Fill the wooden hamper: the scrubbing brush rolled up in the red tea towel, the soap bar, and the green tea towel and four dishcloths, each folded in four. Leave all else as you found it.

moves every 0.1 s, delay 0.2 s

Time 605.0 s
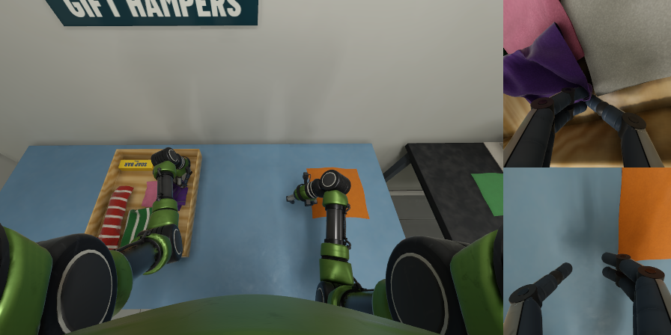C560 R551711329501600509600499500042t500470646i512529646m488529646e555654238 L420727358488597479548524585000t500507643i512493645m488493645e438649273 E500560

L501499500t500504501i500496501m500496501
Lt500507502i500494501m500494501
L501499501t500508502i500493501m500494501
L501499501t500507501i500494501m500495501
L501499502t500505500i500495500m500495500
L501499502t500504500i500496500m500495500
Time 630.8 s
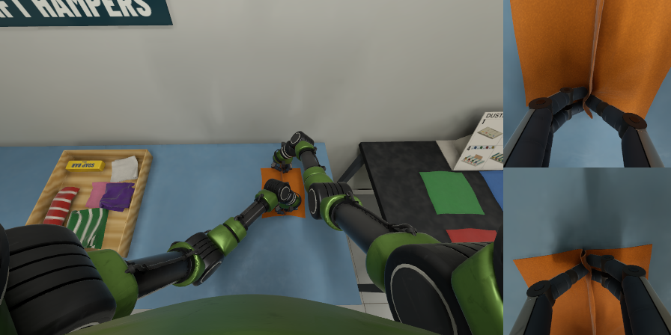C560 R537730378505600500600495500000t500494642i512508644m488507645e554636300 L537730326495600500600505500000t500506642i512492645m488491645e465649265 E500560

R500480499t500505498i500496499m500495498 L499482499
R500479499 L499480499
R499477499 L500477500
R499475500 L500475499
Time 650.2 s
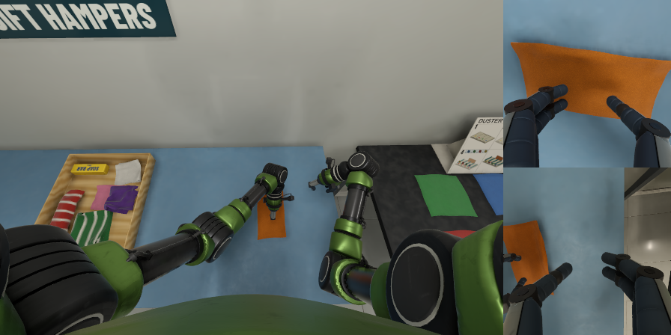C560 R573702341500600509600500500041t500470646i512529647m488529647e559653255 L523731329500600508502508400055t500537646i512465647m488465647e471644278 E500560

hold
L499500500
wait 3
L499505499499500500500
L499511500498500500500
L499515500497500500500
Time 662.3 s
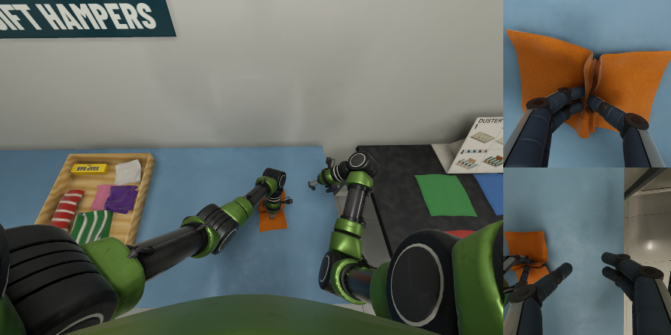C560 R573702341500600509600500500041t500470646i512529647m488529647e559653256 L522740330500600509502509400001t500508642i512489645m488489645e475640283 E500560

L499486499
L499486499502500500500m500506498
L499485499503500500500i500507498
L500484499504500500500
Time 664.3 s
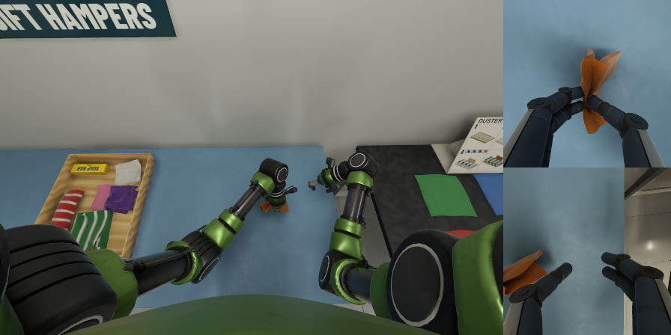C560 R573702341500600509600500500041t500470646i512529647m488529647e559653256 L522710330500597523525522406001t500508643i512490646m488490645e463649267 E500560

hold
hold
hold
hold
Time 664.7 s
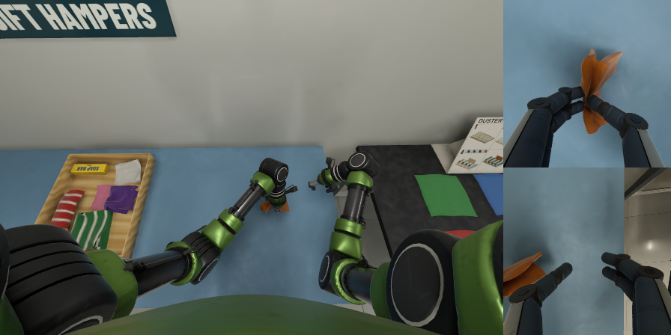C560 R573702341500600509600500500041t500470646i512529647m488529647e559653256 L522709330499597523527523406001t500508643i512490646m488490645e463650266 E500560

hold
hold
hold
hold
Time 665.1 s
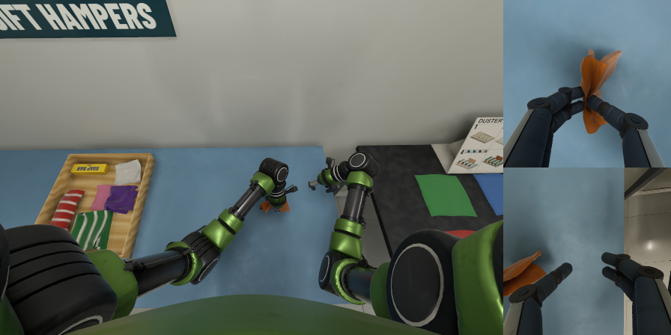C560 R573702341500600509600500500041t500470646i512529647m488529647e559653256 L522709330499597523527523406001t500508643i512490646m488490645e463650266 E500560

hold
hold
hold
hold
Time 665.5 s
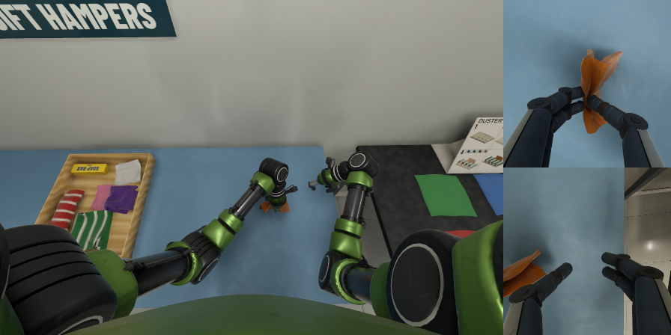C560 R573702341500600509600500500041t500470646i512529647m488529647e559653256 L522709330499597523527523406001t500508643i512490646m488490645e463650266 E500560

hold
hold
hold
hold
hold
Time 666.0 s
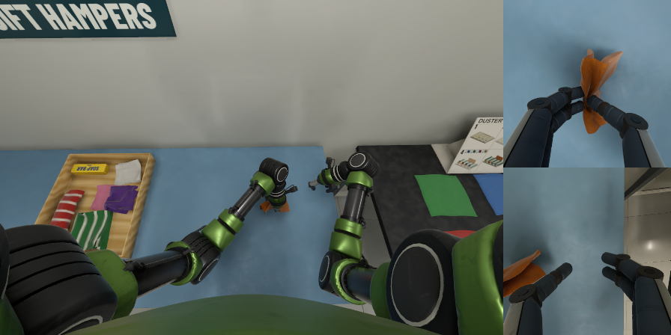C560 R573702341500600509600500500041t500470646i512529647m488529647e559653256 L522709330499597523527523406001t500508643i512490646m488490645e463650266 E500560

L494496497499494499500
L488492496497488499500
L485489494497484499500
L484489494497484499500
L484490494497484499500
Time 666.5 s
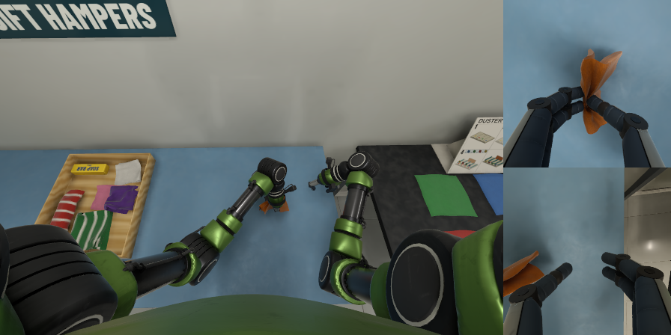C560 R573702341500600509600500500041t500470646i512529647m488529647e559653256 L521708329498598522533521408001t500508643i512490646m488491645e462650266 E500560

L484490494496484500500
L485490494496484500500
L485490494496483499500
L485491494497483499500
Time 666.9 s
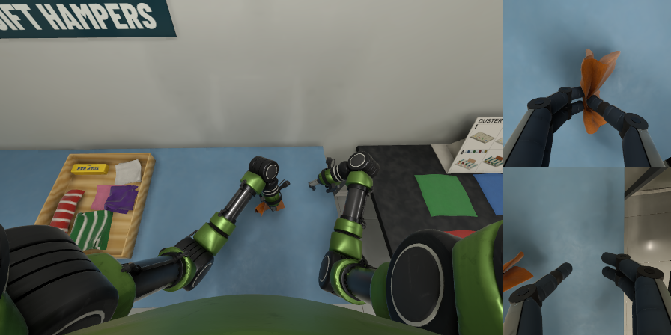C560 R573702341500600509600500500041t500470646i512529647m488529647e559653256 L515704327495598517551517416001t500508643i512490646m488491645e458651263 E500560

L485491494497484499500
L485491495497484499500
L485492494496484500500
L486492495497484499500
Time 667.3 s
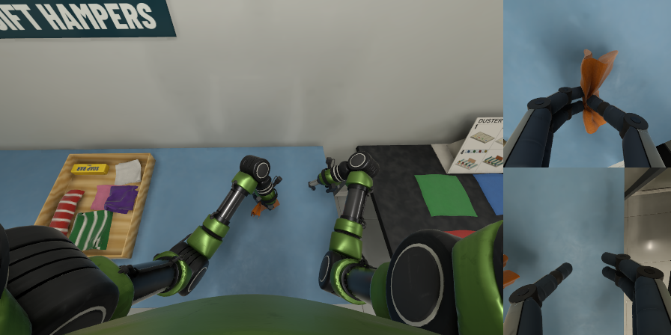C560 R573702341500600509600500500041t500470646i512529647m488529647e559653256 L510701325493599511568513428001t500508643i512490646m488491645e455652260 E500560

L486493495498484498500
L486493494499485498500
L486493494500485498500
L486493494500485498500
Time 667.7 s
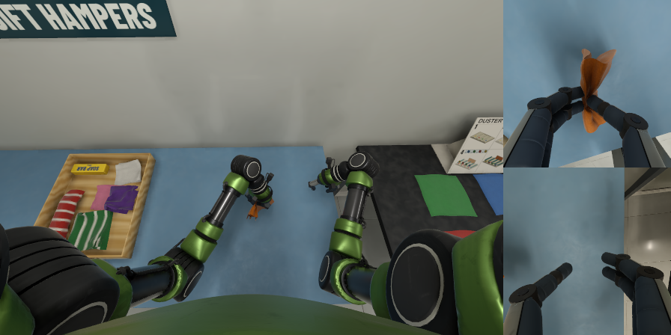C560 R573702341500600509600500500041t500470646i512529647m488529647e559653256 L505698323493600506581509443001t500508643i512490646m488491645e452653256 E500560

L486493495500485498500
L486493495499485498500
L487494495499485498500
L487494494499485498500
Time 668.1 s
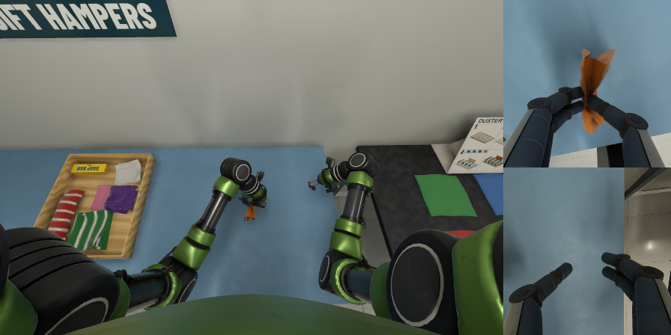C560 R573702341500600509600500500041t500470646i512529647m488529647e560653256 L500696322495600504591506459001t500508643i512490646m488491645e448654251 E500560

L487494495500484498500
L487494494500484498500
L487494495500485498500
L487495495499485498500
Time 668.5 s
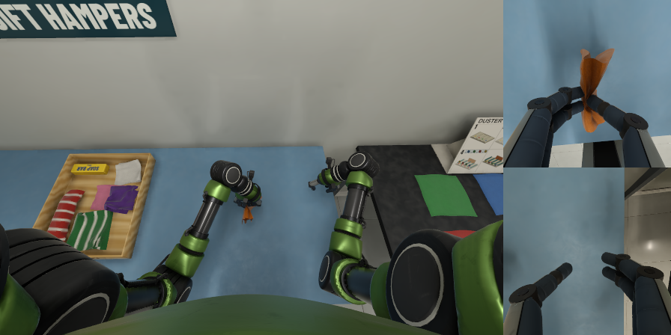C560 R573702341500600509600500500041t500470646i512529647m488529647e560653256 L496693320497600502597503478001t500508643i512490646m488491645e445654246 E500560

L488496495499486498500
L492497496500490498500
hold
hold
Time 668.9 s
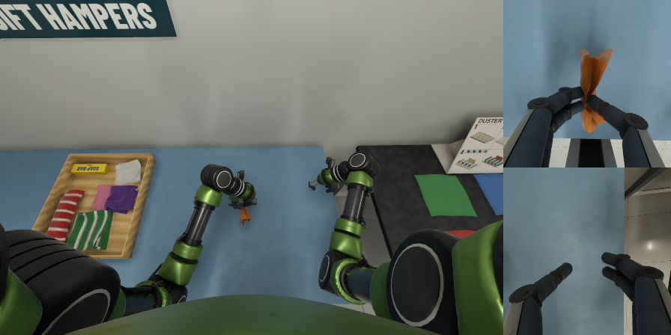C560 R573702341500600509600500500041t500470646i512529647m488529647e560653256 L491692319499600500600501497001t500508643i512490646m488491645e443654240 E500560

hold
hold
hold
hold
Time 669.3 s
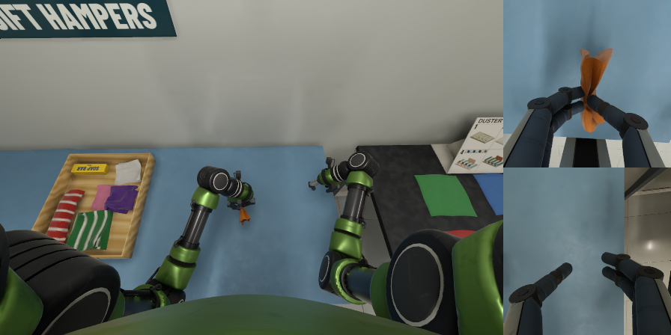C560 R573702341500600509600500500041t500470646i512529647m488529647e560653256 L490691318500600501600500501001t500508643i512490646m488491645e443654239 E500560

hold
hold
hold
hold
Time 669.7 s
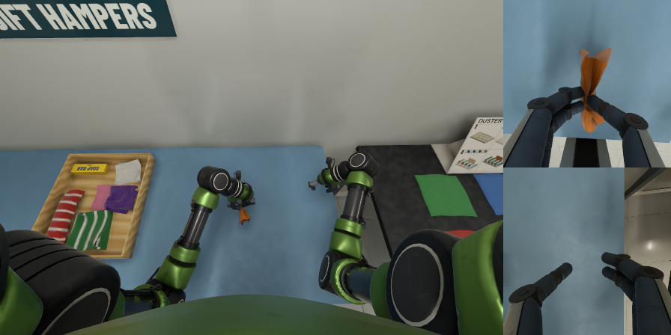C560 R573702341500600509600500500041t500470646i512529647m488529647e560653256 L490691318500600501600500501001t500508643i512490646m488491645e443654239 E500560

hold
hold
B499503500
B498510500
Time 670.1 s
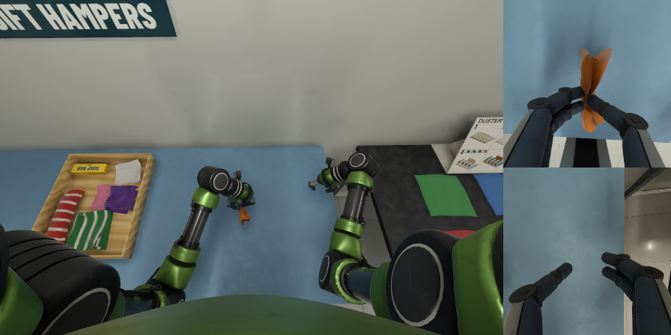C560 R573702341500600509600500500041t500470646i512529647m488529647e560653256 L490691318500600501600500501001t500508643i512490646m488491645e443654239 E500560

B497519499
B496527499
B494535499
B493543499
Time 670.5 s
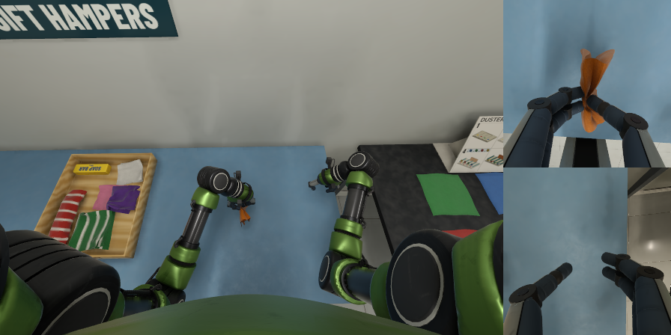C560 R572703341500600509600500500041t500470646i512529647m488529647e557653255 L489691318500600501600500501001t500508643i512490646m488491645e440654238 E500560

B492550499
B491556499
B490560498
B489564498
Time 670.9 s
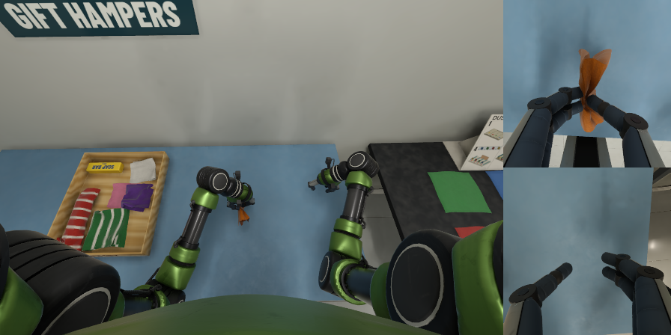C560 R573702341500600509600500500041t500470646i512529647m488529647e559653256 L490691318500600501600500501001t500508643i512490646m488491645e442654238 E500560

B489566498
B489567498
B489567498
B489567498
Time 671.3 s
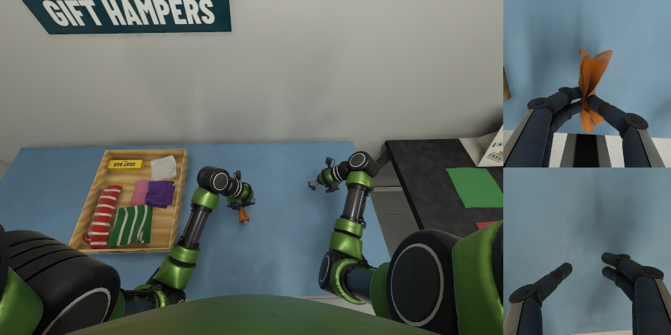C560 R573702341500600509600500500041t500470646i512529647m488529647e559653256 L490691318500600501600500501001t500508643i512490646m488491645e442654238 E500560

B490565498
B490561499
B491556499
B492550499
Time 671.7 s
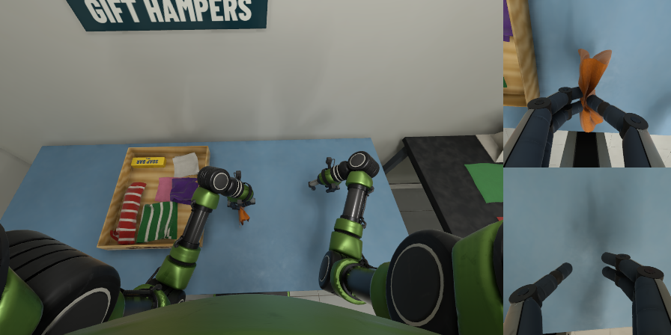C560 R574702341500600509600500500041t500470646i512529647m488529647e560653256 L491691318500600501600500501001t500508643i512490646m488491645e443654239 E500560

B493544498
B493537499
B495529499
B497520500
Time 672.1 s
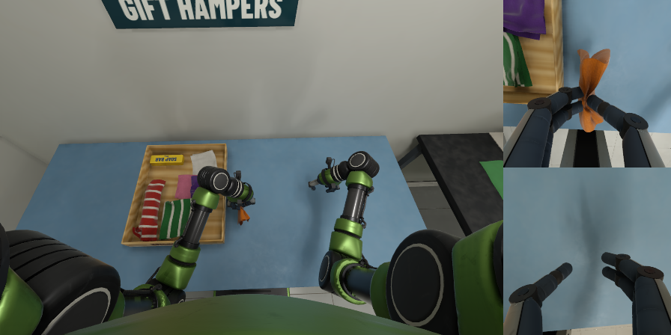C560 R574702341501600509600499500041t500470646i512529647m488529647e561653256 L491691318501600501600499501001t500508643i512490646m488491645e444654239 E500560

B498511500
hold
hold
hold
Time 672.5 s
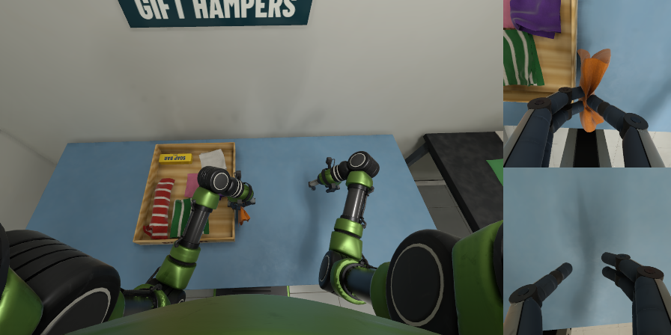C560 R574702341501600509600499500041t500470646i512529647m488529647e561653256 L491691318501600501600499501001t500508643i512490646m488491645e444654239 E500560

hold
hold
hold
hold
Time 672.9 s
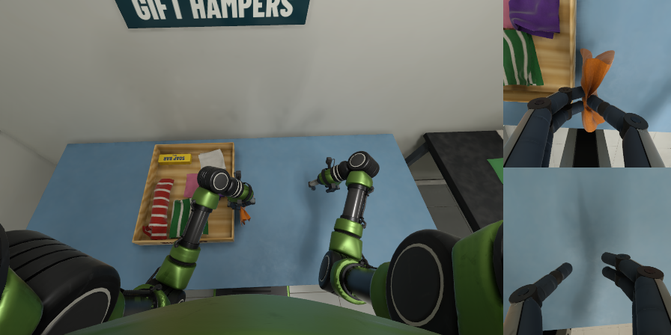C560 R573703341500600509600500500041t500470646i512529647m488529647e559653256 L490691318500600501600500501001t500508643i512490646m488491645e442654238 E500560

hold
hold
hold
hold
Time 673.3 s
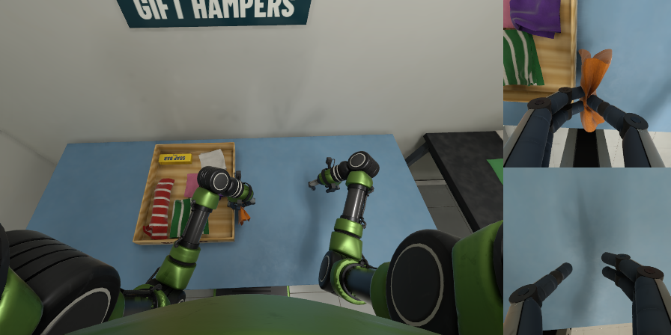C560 R574702341500600509600500500041t500470646i512529647m488529647e560653256 L491691318500600501600500501001t500508643i512490646m488491645e443654239 E500560

hold
hold
hold
L490499499
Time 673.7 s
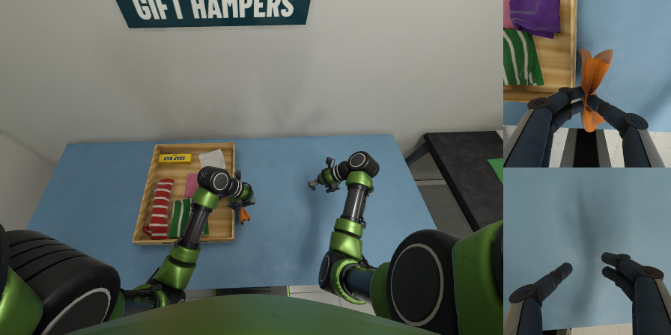C560 R573702341500600509600500500041t500470646i512529647m488529647e559653256 L490691318500600501600500501001t500508643i512490646m488491645e443654239 E500560

L480500499
L474500499
L473500499
L474500499
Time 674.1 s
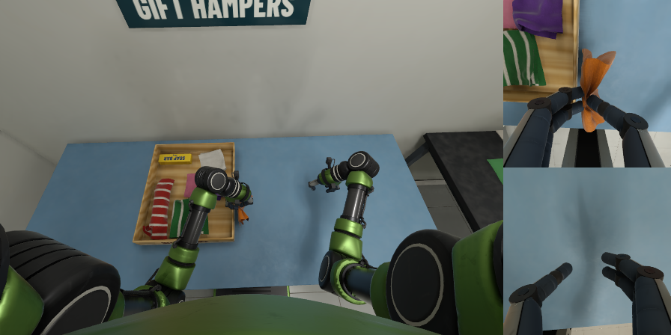C560 R573702341500600509600500500041t500470646i512529647m488529647e559653256 L487691318500600501600500501001t500508643i512490646m488491645e442654237 E500560

L476500499
L478500499
L480500499
L482501499
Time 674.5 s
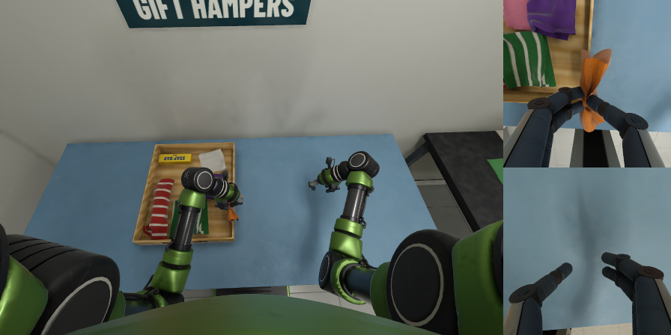C560 R573702341500600509600500500041t500470646i512529647m488529647e560653256 L478691318501600501600499501001t500508643i512490646m488491645e443654235 E500560

L484501499
L486501498499499501500
L488501499
L490503499
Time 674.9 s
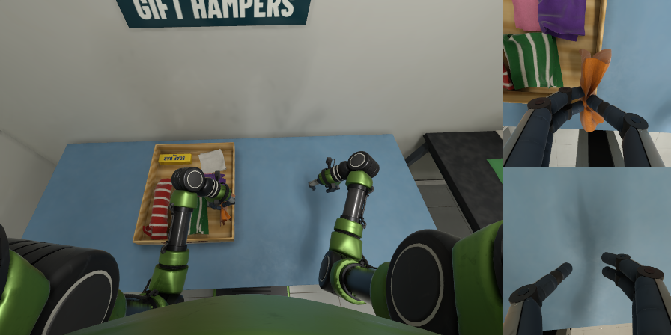C560 R573702341500600509600500500041t500470646i512529647m488529647e560653256 L471692318501600501600499501001t500508643i512490646m488491645e444653234 E500560

L491505499
L492508498
L493511499
L494513499
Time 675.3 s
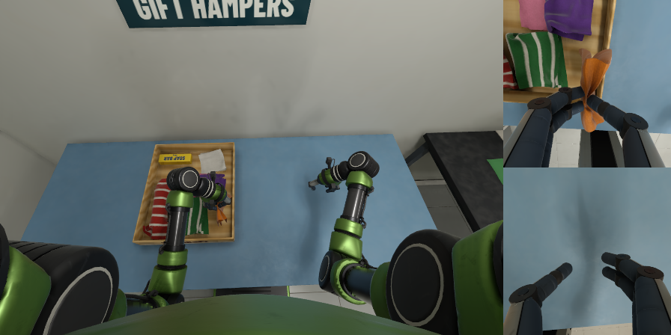C560 R573702341500600509600500500041t500470646i512529647m488529647e560653256 L467693318500600500600500501001t500508643i512490646m488491645e444653233 E500560

L495514499
L496514499
L497514499
L498513499
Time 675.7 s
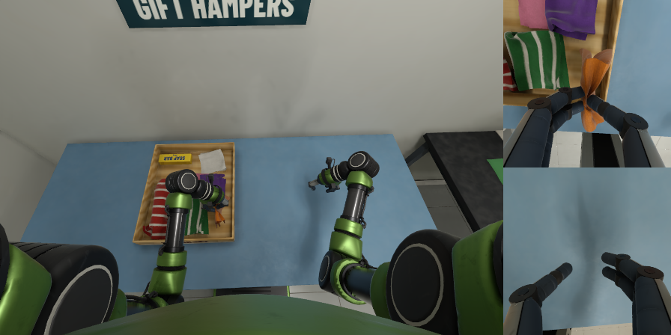C560 R573702341500600509600500500041t500470646i512529647m488529647e560653256 L465698318500600500600500501001t500508643i512490646m488491645e445653232 E500560

L499512499
L500512499
L501512499
L501511499
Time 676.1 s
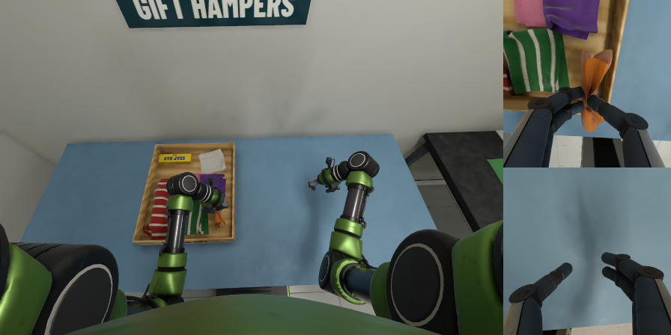C560 R573702341500600509600500500041t500470646i512529647m488529647e560653256 L464703318500600500600500501001t500508643i512490646m488491645e445653232 E500560

L501511499
L501507499
hold
hold
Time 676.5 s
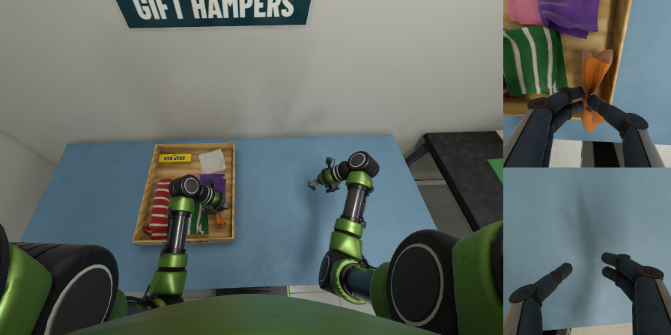C560 R573702341500600509600500500041t500470646i512529647m488529647e560653256 L465707318500600500600500501001t500508643i512490646m488491645e445653232 E500560

hold
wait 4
L497502499
L495504499
L493506499
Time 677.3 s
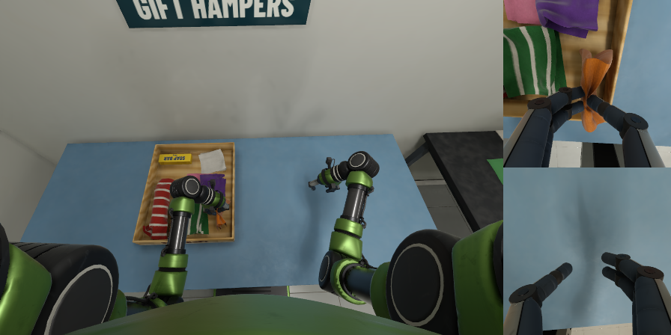C560 R573702341500600509600500500041t500470646i512529647m488529647e560653256 L465708318500600500600500501001t500508643i512490646m488491645e445653231 E500560

L492506499
L491506499
L490506499
L490506499500500499500
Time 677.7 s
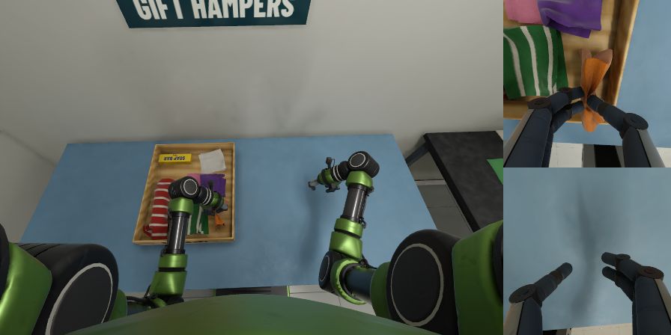C560 R573702341500600509600500500041t500470646i512529647m488529647e560653256 L463710318500600500600500501001t500508643i512490646m488491645e445653231 E500560

L489506499500500498500
L488506499501500497500
L488506499
L488507498500500498500
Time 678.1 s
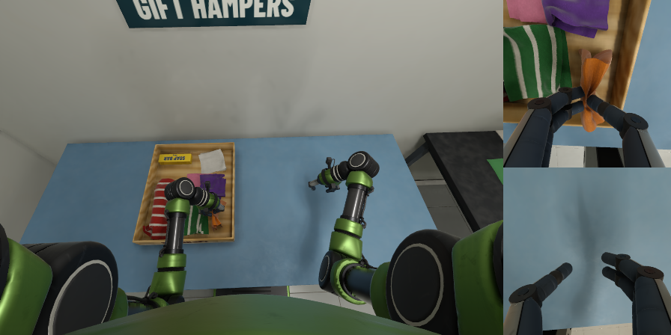C560 R573702341500600509600500500041t500470646i512529647m488529647e560653256 L459712318501600500600499501001t500508643i512490646m488491645e446653232 E500560

L487507499500500497500
L487509499500500496500
L487510499500500496500
L487511499500500496500
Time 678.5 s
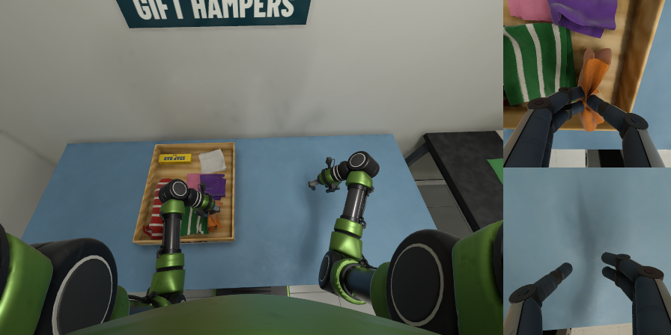C560 R573702341500600509600500500041t500470646i512529647m488529647e560653256 L455715318505600500600495501001t500508643i512490646m488491645e447653232 E500560

L486512499500500496500t500492497
L486512499500500496500
L486512499500500496500
L487512499500500496500
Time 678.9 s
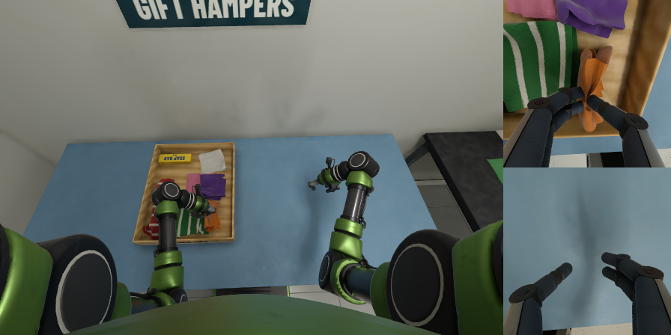C560 R573702341500600509600500500041t500470646i512529647m488529647e560653256 L450719318510599500599490501001t500508643i512490646m488491645e448653234 E500560

L486512499500500496500
L486512499500500496500
L486511499500500496500
L487510499500500496500
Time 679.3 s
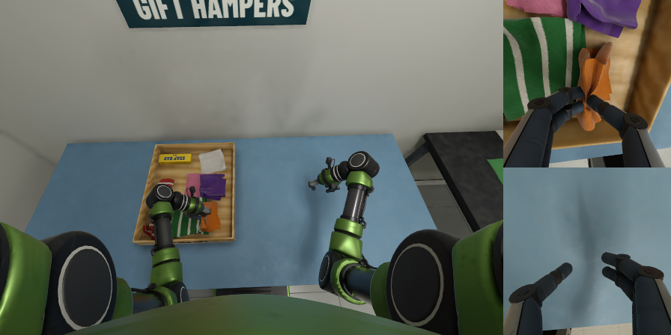C560 R573702341500600509600500500041t500470646i512529647m488529647e560653256 L445724318516599500599484501001t500508643i512490646m488491645e447654238 E500560

L488510499500500495500
L488509499500500496500
L488508499500500496500
L489507498500500497500
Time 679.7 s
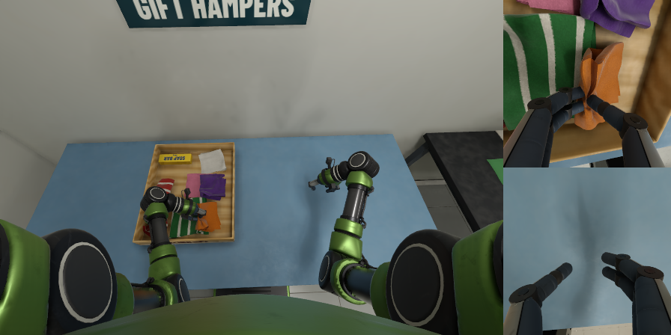C560 R573702341500600509600500500041t500470646i512529647m488529647e560653256 L441728318522598500598478501001t500508643i512490646m488491645e446654242 E500560

L489507499500500497500
L490506499500500497500
L490505499500500497500
L491505499500500497500
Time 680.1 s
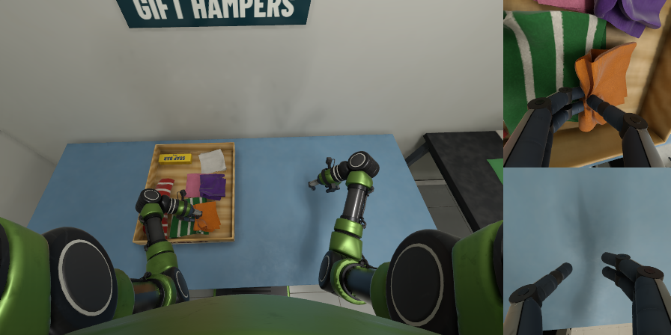C560 R573702341500600509600500500041t500470646i512529647m488529647e560653256 L437731318526597500597474501001t500508643i512490646m488491645e445654245 E500560

L492504500
L493504499500500498500
L494503499
L496502499
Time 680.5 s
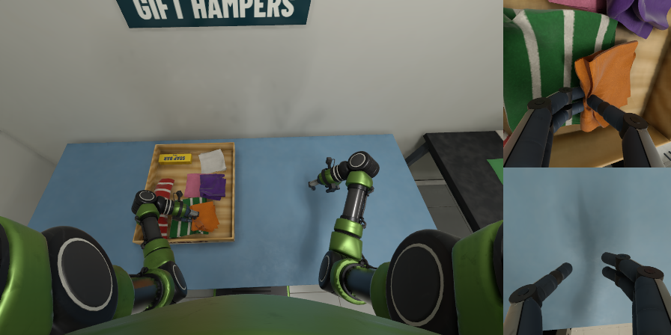C560 R573702341500600509600500500041t500470646i512529647m488529647e560653256 L433733318530595500595470501001t500508643i512490646m488491645e443654249 E500560

hold
hold
hold
L500499499
